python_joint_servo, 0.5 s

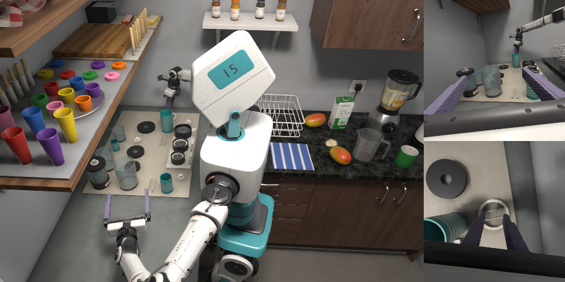R joints 91 56 -102 42 -78 68 -12, 587 -584 79, 25 -1 -97, -6 -100 0, 40. L joints 91 83 -129 118 -146 -39 -151, 422 172 188, 47 -88 0, -88 -47 0, 128. Torso joints 394. Base. Camera -104 815 1105, 22 -74 -64, -96 -29 1
right.servo_j([1.581, 0.978, -1.785, 0.740, -1.364, 1.192, -0.205])
right.gripper.move(0.040)
left.servo_j([1.596, 1.455, -2.260, 2.063, -2.543, -0.674, -2.635])
left.gripper.move(0.128)
torso.move(0.394)
base.move(0.000, 0.000, 0.000)

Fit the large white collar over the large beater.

right.servo_j([1.540, 0.978, -1.785, 0.747, -1.365, 1.137, -0.172])
left.servo_j([1.596, 1.455, -2.260, 2.062, -2.542, -0.674, -2.636])
